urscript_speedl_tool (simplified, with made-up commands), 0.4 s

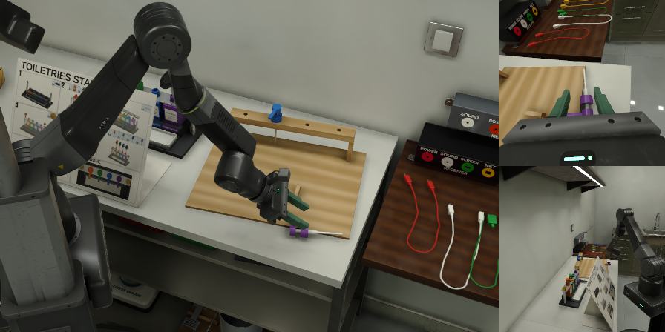R 141 1178 1112, 76 65 2, -8 12 -99, 45. Base. Camera 2095, 1 67 74, 100 -1 0

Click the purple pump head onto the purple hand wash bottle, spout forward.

speedl(in_tool([-0.065, 0.010, 0.050, 0.00, 0.00, 0.00]), a=5)
rq_move(150)
set_base([0.000, 0.000, 0.000])
